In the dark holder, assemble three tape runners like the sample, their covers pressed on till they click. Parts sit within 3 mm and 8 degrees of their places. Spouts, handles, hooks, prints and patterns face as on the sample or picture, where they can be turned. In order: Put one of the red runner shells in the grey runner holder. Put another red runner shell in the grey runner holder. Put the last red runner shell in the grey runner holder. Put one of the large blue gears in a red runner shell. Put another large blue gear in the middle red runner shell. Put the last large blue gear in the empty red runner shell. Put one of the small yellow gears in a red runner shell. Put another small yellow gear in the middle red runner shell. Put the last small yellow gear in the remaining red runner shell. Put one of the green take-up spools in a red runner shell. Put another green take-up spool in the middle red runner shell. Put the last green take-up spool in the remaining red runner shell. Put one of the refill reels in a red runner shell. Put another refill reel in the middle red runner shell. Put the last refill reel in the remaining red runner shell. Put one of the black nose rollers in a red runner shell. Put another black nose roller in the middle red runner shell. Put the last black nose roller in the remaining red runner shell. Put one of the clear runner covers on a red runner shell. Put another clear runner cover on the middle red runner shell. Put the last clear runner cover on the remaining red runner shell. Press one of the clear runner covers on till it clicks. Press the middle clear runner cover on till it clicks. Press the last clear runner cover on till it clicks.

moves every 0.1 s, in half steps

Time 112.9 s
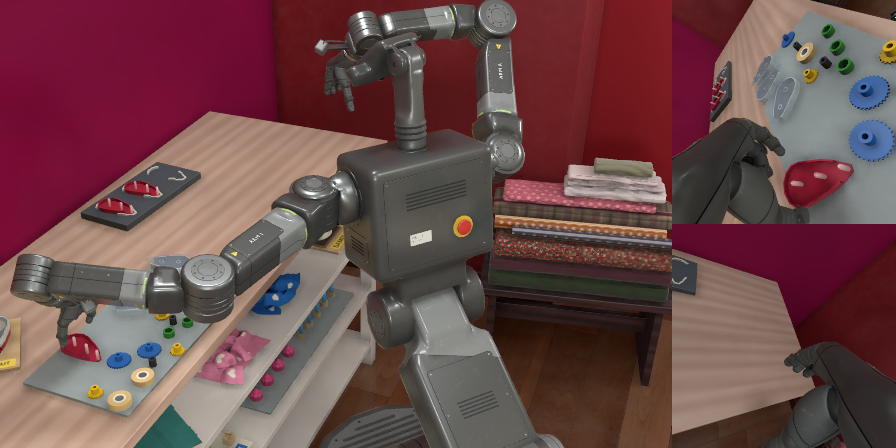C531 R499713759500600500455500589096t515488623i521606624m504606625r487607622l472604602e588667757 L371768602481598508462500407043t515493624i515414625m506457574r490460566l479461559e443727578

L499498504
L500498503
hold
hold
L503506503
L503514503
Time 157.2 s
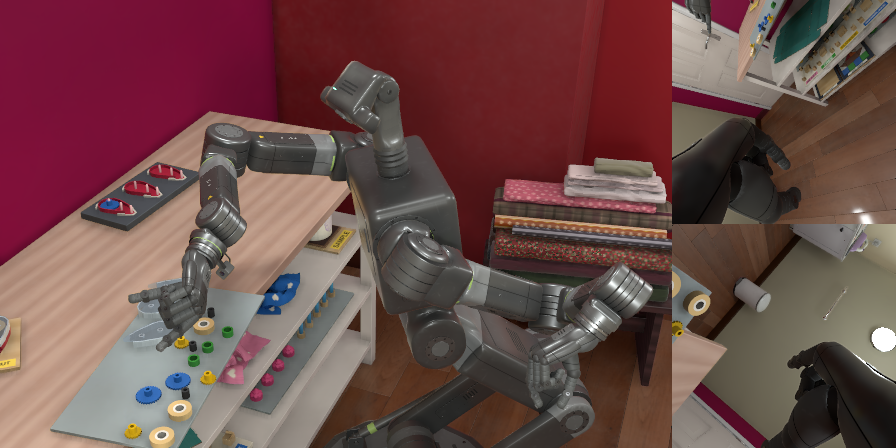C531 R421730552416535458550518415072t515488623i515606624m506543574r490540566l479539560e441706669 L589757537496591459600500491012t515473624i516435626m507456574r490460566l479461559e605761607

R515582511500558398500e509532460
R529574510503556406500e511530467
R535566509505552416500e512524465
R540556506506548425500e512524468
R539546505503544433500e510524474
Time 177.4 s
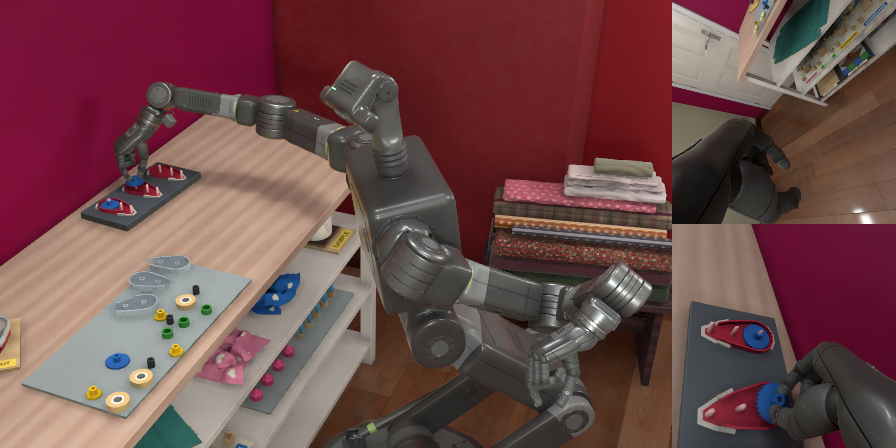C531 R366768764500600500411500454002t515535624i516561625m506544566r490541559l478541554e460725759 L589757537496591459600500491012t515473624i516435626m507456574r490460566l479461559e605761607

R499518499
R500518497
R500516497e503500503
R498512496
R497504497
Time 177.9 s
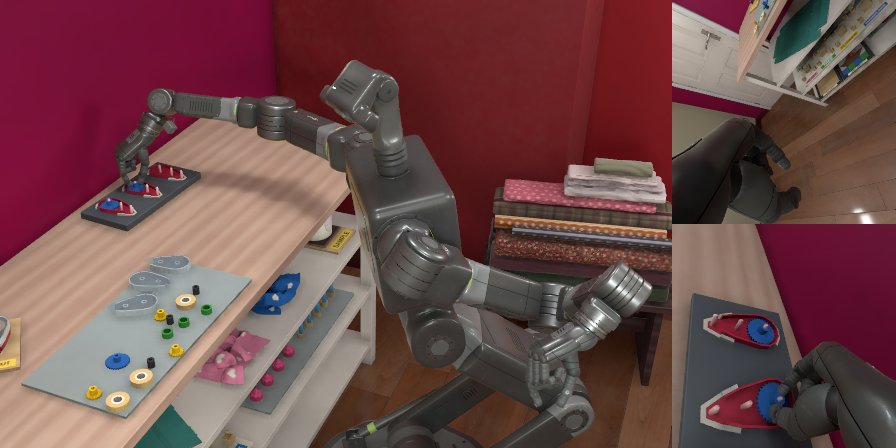C531 R366772764500600500411500454002t515536624i516561625m506544566r490541559l478541554e460726759 L589757537496591459600500491012t515473624i516435626m507456574r490460566l479461559e605761607

hold
R499500499
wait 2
Rt502505499i501496499
Rt500502500i500499500
Rt500499500i500501500
Rt500499500i500501500
Rt500498500i500502500
Rt500497500i500502500
Rt500493500i500504500m500500501r500500501l500500501
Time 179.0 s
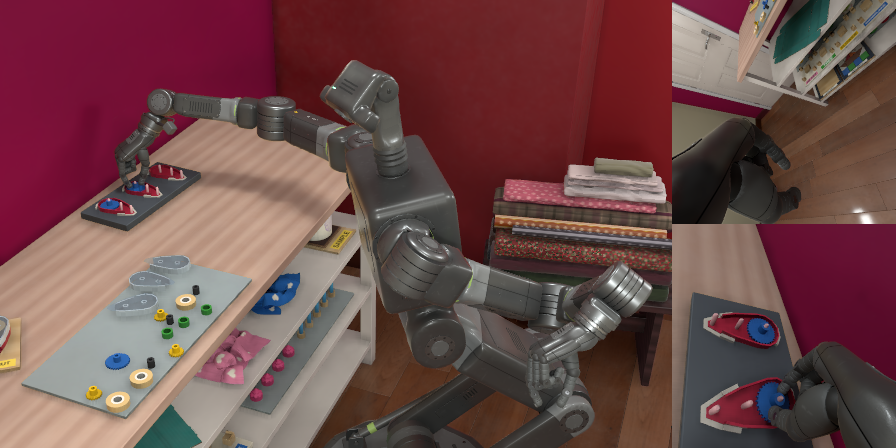C531 R366772764500600500411500454006t515533625i516564625m506544566r490541559l478541554e460726759 L589757537496591459600500491012t515473624i516435626m507456574r490460566l479461559e605761607

Rt500492500i499503500m500501503r500500502l500500502
Rt500493499m500501504r500500503l500500503
Rt500498500m500501504r500500503l500500502
R499498499m500500502l500500502
R499490499t500501500m500500502r500500502
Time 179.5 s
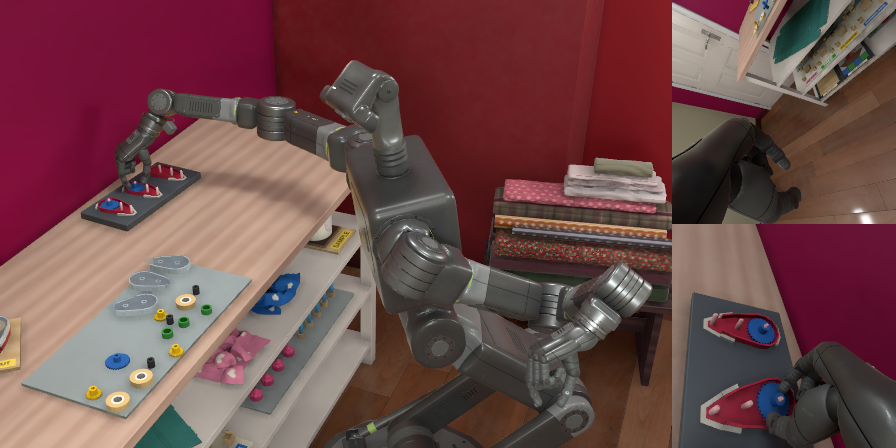C531 R366772764500600500411500454014t515527624i515567625m506545571r490541563l478541557e460726759 L589757537496591459600500491012t515473624i516435626m507456574r490460566l479461559e605761607

R500480497m500499504r500499503l501498502
R500466494t500505499i501495499m500499502r500499501l501499501
R499460489t500506499i501494499m500499498r500500498l501500498
R503462470t500501500i500499500m500500501r500500501l500500501
R506472449t500497501i499503501
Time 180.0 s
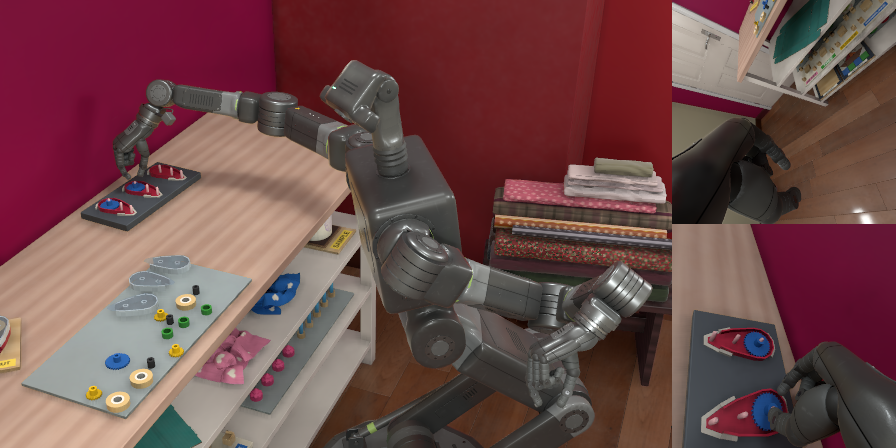C531 R366764760500600500411500454008t515531624i516563625m507543573r490540565l479539559e461723760 L589757537496591459600500491012t515473624i516435626m507456574r490460566l479461559e605761607

R510484423
R513494404
R517500391e516496515
R516500386e509492508
R516500386e501494501
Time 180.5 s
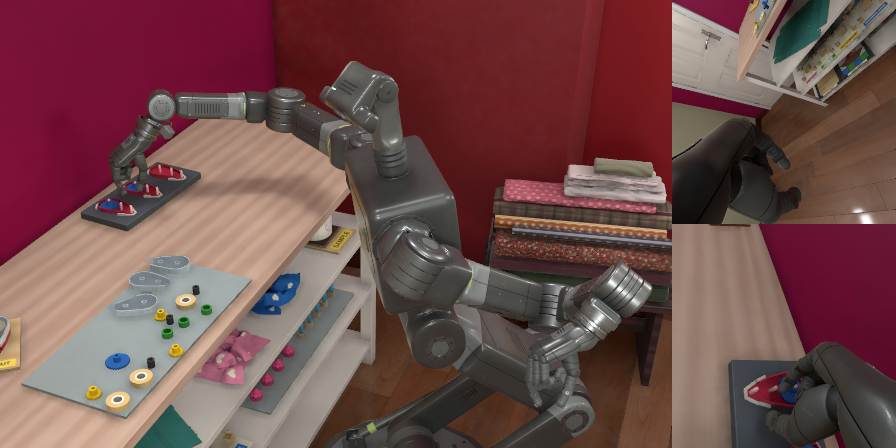C531 R370763736500600501411500454012t515528625i515566626m507544574r490540566l479539560e465722764 L589757537496591459600500491012t515473624i516435626m507456574r490460566l479461559e605761607

R516498386e494496495
R516498386e488496489
R515500387e484496485
R516500386e478496480
R515498387e472494475
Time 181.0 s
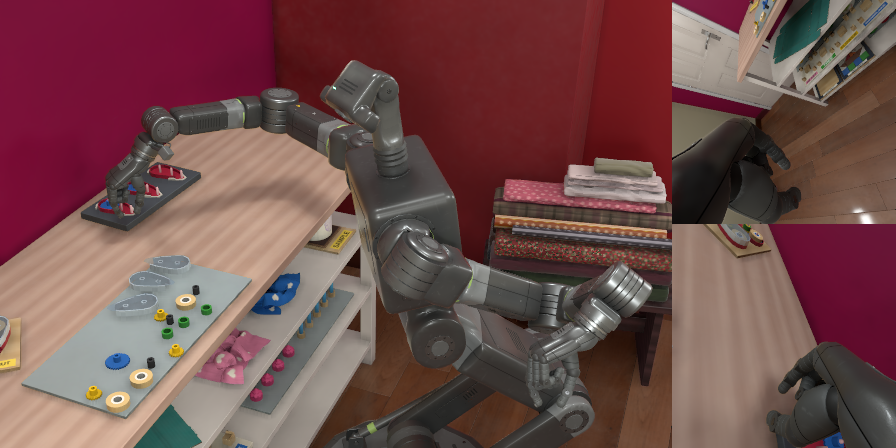C531 R374763707500600500411500454012t515528625i515566626m507544574r490540566l479539560e462721760 L589757537496591459600500491012t515473624i516435626m507456574r490460566l479461559e605761607

R516498386e469492469
R516500386e463494464
R515500387e461490457
R515502387
R515496387
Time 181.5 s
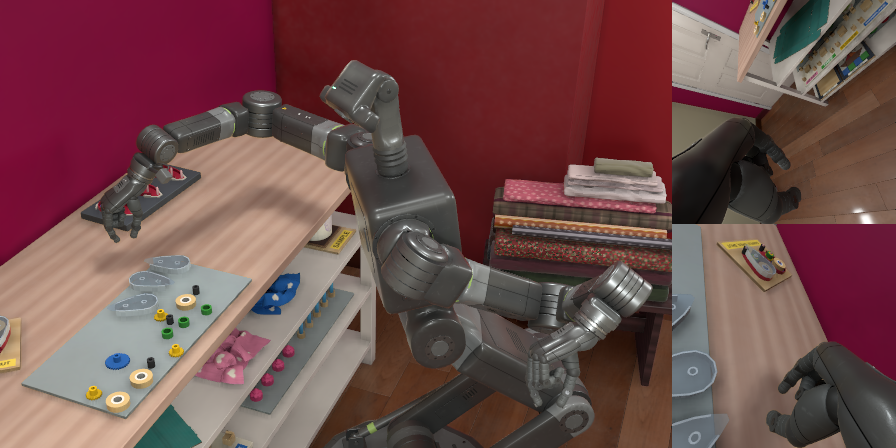C531 R378763679500600500411500454012t515528625i515566626m507544574r490540566l479539560e452719751 L589757537496591459600500491012t515473624i516435626m507456574r490460566l479461559e605761607

R518502387
R515500387
R514498386e458490427
R515500387e462488426
R515498387e464488420
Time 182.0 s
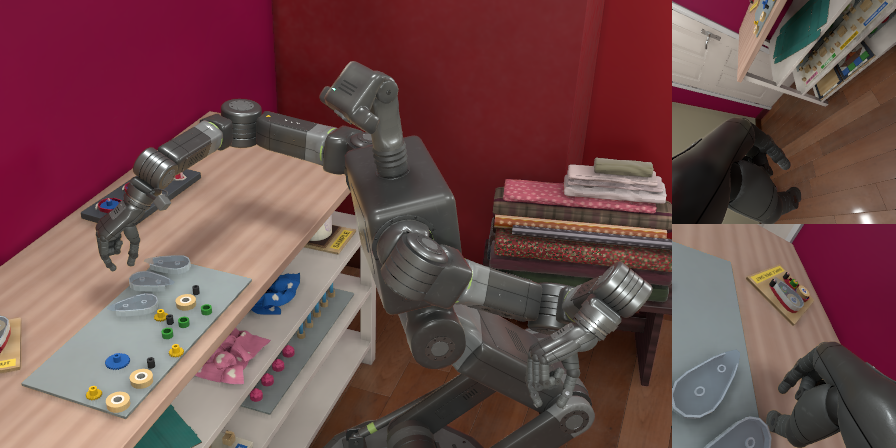C531 R383763650500600500411500454012t515528625i515566626m507544574r490540566l479539560e441717733 L589757537496591459600500491012t515473624i516435626m507456574r490460566l479461559e605761607

R517500389e468492415
R517498389e472494411
R517500389e478496408
R515500390e482496403
R515502387e487496397
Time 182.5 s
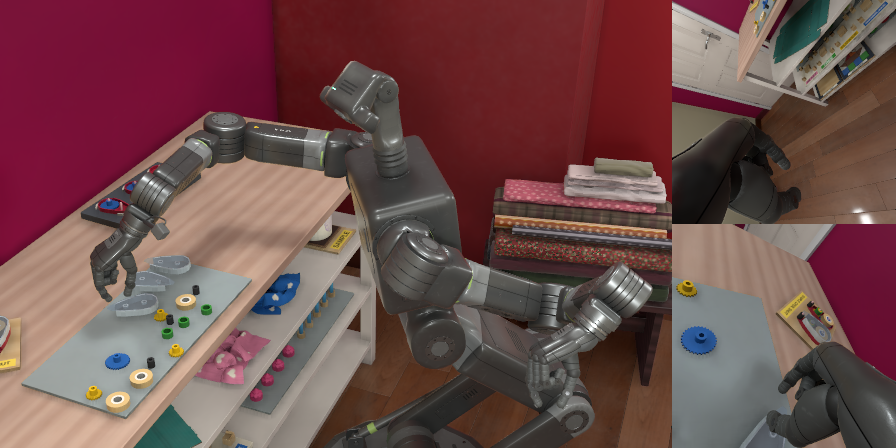C531 R387763621500600500411500454012t515528625i515566626m507544574r490540566l479539560e435716710 L589757537496591459600500491012t515473624i516435626m507456574r490460566l479461559e605761607

R515502390e493502397
R515506390e502500399
R516514396
R513518407
R510520429
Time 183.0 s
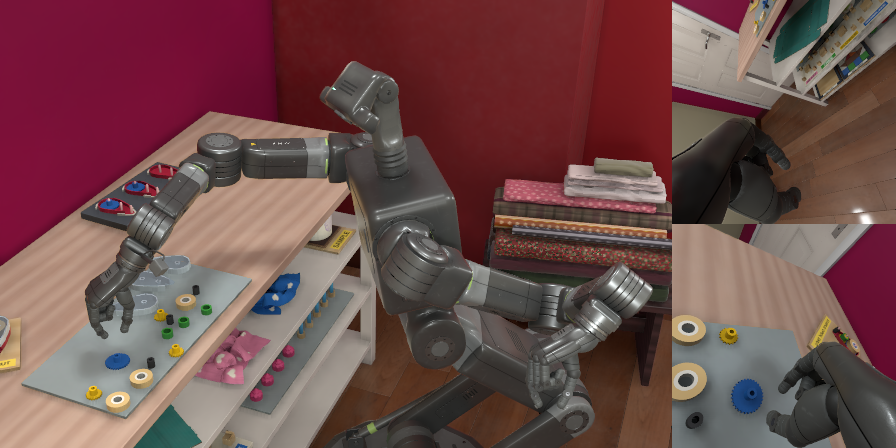C531 R391766595500600501411501454012t515528625i515566626m507544574r490540566l479539560e435717685 L589757537496591459600500491012t515473624i516435626m507456574r490460566l479461559e605761607

R506516454
R500510479
R500506494
hold
R499500501
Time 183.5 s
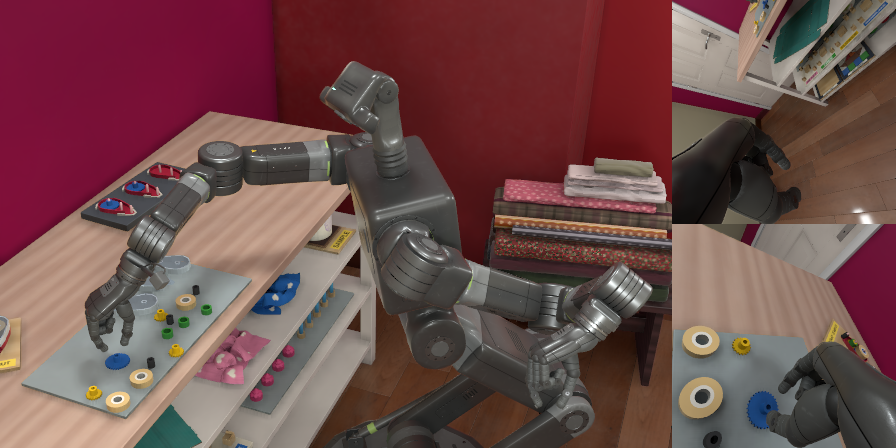C531 R392768590500600500411500454012t515528625i515566626m507544574r490540566l479539560e436719678 L589757537496591459600500491012t515473624i516435626m507456574r490460566l479461559e605761607

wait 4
R499500504
hold
R499500504
hold
hold
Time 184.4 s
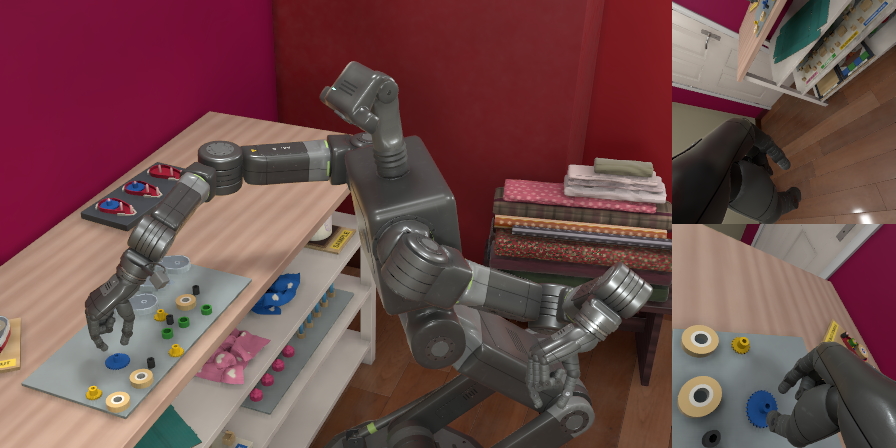C531 R392768591500600500411500454012t515528625i515566626m507544574r490540566l479539560e436719679 L589757537496591459600500491012t515473624i516435626m507456574r490460566l479461559e605761607

hold
R499506501
R497514503
R497522503
R497526503
R499524501
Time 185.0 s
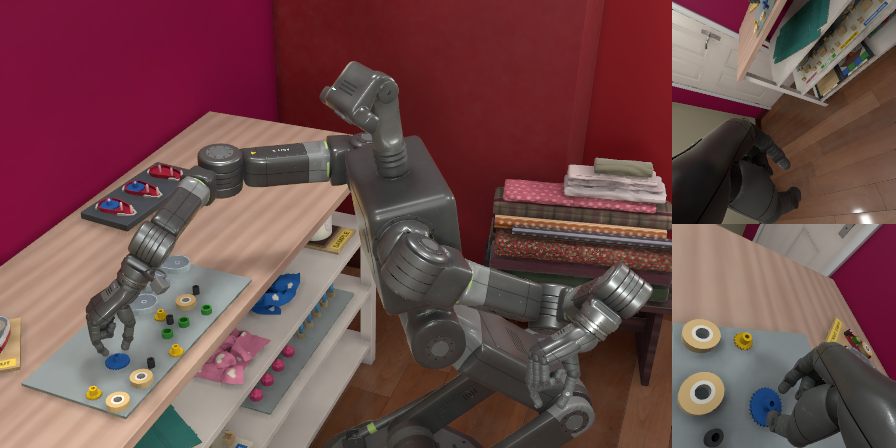C531 R391772591500600500411500454012t515528625i515566626m507544574r490540566l479539560e436721679 L589757537496591459600500491012t515473624i516435626m507456574r490460566l479461559e605761607

R499522501
R499516501
R499510501
hold
hold
